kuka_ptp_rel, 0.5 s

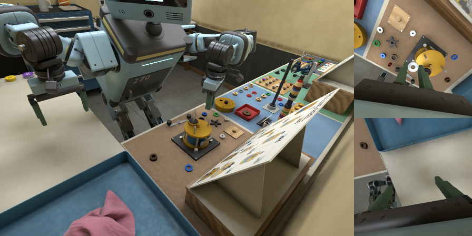R joints 68 128 -22 131 124 -82 20, 295 -439 211, 0 0 -100, 0 -100 0, 110. L joints 138 18 -89 97 -76 94 -79, 482 32 161, 0 0 -100, 36 -93 0, 26. Torso joints 290. Base. Camera 862 -513 577, -57 55 -61, 66 75 6

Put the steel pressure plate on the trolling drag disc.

R: PTP_REL {A1 -0.10, A2 0.00, A3 0.15, A4 0.06, A5 0.03, A6 0.01, A7 0.12}
L: PTP_REL {A1 0.98, A2 -9.98, A3 1.78, A4 -6.74, A5 1.02, A6 1.26, A7 -15.25}
L: GRIP(17.3)
